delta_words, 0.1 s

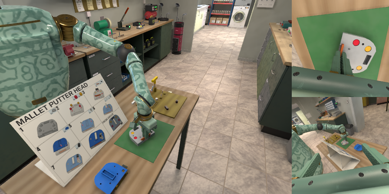R -590 191 276, 86 26 43, 40 14 -90, 110. L -10 594 549, 1 100 1, -66 0 75, 4. Base. Camera 622, -1 56 83, 100 1 0

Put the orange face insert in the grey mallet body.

R right 0 L up 1 open 10 B500500500
